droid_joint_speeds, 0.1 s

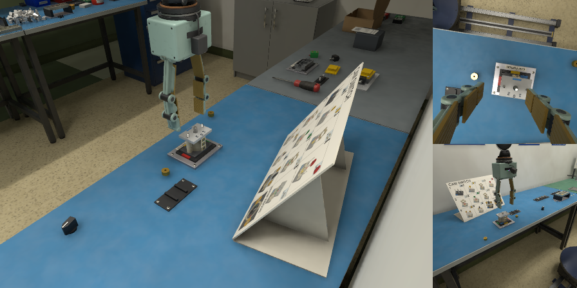R joints -31 33 97 0 50 -120, 702 399 144, 0 1 -100, 49 87 1, 88. Torso joints 46. Base. Camera 865 -277 553, -10 80 -59, 99 12 -1

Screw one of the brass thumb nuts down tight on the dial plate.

[0.20, -0.15, 0.53, 0.02, -0.37, -0.29, 0.73, 0.000, 0.000, 0.000, 0.00]
